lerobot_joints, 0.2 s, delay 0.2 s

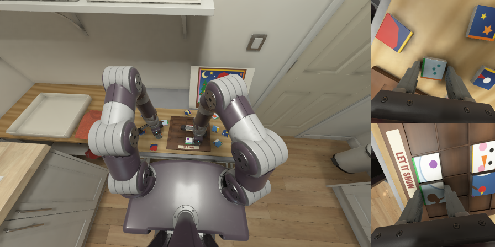R joints -28 22 40 109 1 9 117, 323 -51 44, 0 0 -100, 100 -1 0, 44. L joints 3 28 34 110 -1 8 -65, 364 206 34, 0 0 -100, 89 45 0, 53. Torso joints 714. Base. Camera 10 4 774, 51 3 -86, 5 -100 0
{"right_j1.pos": -27.6, "right_j2.pos": 21.6, "right_j3.pos": 40.1, "right_j4.pos": 108.8, "right_j5.pos": 0.7, "right_j6.pos": 9.0, "right_j7.pos": 117.5, "right_grip.pos": 47, "left_j1.pos": 3.0, "left_j2.pos": 27.7, "left_j3.pos": 34.5, "left_j4.pos": 109.9, "left_j5.pos": -1.3, "left_j6.pos": 7.7, "left_j7.pos": -65.1, "left_grip.pos": 56, "t1.pos": 714.0, "forward.pos": 0.0, "left.pos": 0.0, "turn_left.pos": 0.0}

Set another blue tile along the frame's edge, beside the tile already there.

{"right_j1.pos": -27.6, "right_j2.pos": 22.3, "right_j3.pos": 40.4, "right_j4.pos": 108.4, "right_j5.pos": 0.7, "right_j6.pos": 8.5, "right_j7.pos": 117.4, "right_grip.pos": 38, "left_j1.pos": 3.0, "left_j2.pos": 28.2, "left_j3.pos": 34.7, "left_j4.pos": 109.6, "left_j5.pos": -1.4, "left_j6.pos": 7.2, "left_j7.pos": -65.0, "left_grip.pos": 56, "t1.pos": 714.0, "forward.pos": -0.2, "left.pos": 0.1, "turn_left.pos": 0.0}
